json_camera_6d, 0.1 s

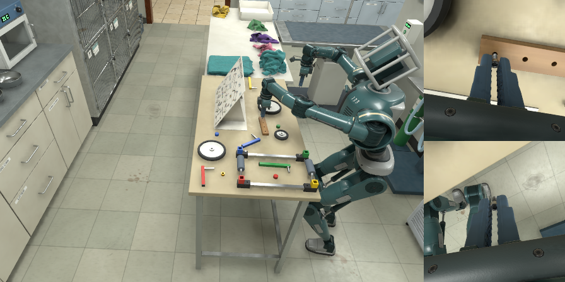R 539 -350 1780, -4 75 66, 31 -62 72, 8. L 301 -158 1742, -4 75 66, -3 66 -75, 8. Base. Camera 1882, 4 -75 -66
{"right": {"position": [0.539, -0.350, 1.780], "rotation": [-0.951, -0.229, 0.209, 0.308, -0.619, 0.722], "gripper": 0.008}, "left": {"position": [0.301, -0.158, 1.742], "rotation": [0.999, 0.053, 0.003, -0.033, 0.662, -0.749], "gripper": 0.008}, "base": [0.000, 0.000, 0.000]}

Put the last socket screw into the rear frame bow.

{"right": {"position": [0.540, -0.350, 1.780], "rotation": [-0.951, -0.229, 0.208, 0.308, -0.619, 0.723], "gripper": 0.000}, "left": {"position": [0.297, -0.161, 1.711], "rotation": [0.999, 0.052, 0.002, -0.033, 0.662, -0.749], "gripper": 0.000}, "base": [0.000, 0.000, 0.000]}
